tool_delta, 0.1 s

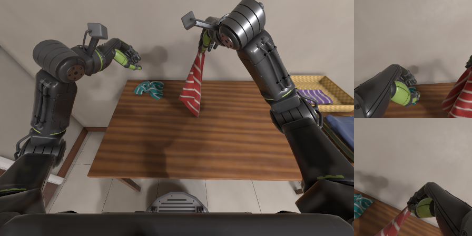R 92 207 483, -14 87 47, 7 -47 88, 0, tips 15 41 125, 22 51 126, 4 50 126, -12 46 122, -28 49 109. L -140 233 429, 57 71 40, 22 34 -91, 22, tips 15 -29 124, 21 -65 125, 4 -66 125, -13 -66 122, -28 -67 109. Base. Head 0 52. Camera 1353, 0 79 62, 100 0 0

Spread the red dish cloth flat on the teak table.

R493508502494491500500t502518493i498488495m500494497l500501500 L494506512502503496501t500500500i500500500m500500500r500500500l500500500 B500500500 E501500
